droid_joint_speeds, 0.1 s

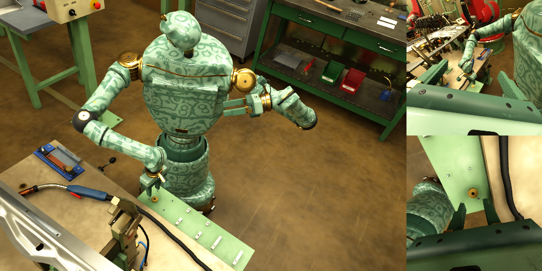R joints 90 25 -99 102 -136 95 -5, 473 -78 734, 1 -2 -100, 83 -56 2, 38. L joints 48 66 3 135 -68 74 -69, 363 166 1129, 10 -95 -29, -91 3 -41, 110. Torso joints 207. Base. Camera 1219 66 1824, -71 3 -70, -7 99 11

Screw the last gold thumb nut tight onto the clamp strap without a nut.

[-0.11, -0.09, -0.05, -0.15, -0.05, -0.14, -0.08, 0.65, -0.06, 0.00, 0.06, -0.01, 0.02, 0.02, -0.03, 0.00, 0.000, 0.000, 0.000, 0.00]
